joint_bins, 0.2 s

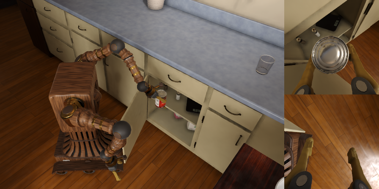R joints 108 27 -15 132 -20 45 -9, 269 -371 379, 31 -2 -95, -7 -100 0, 100. L joints 131 -11 38 90 -88 -52 114, 572 31 649, 63 25 -73, 36 -93 -1, 82. Torso joints 33. Camera 373 -1069 1787, 4 70 -71, 100 -5 1

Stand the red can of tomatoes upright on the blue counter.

128 128 128 128 128 128 128 255 128 128 129 128 128 127 128 185 128
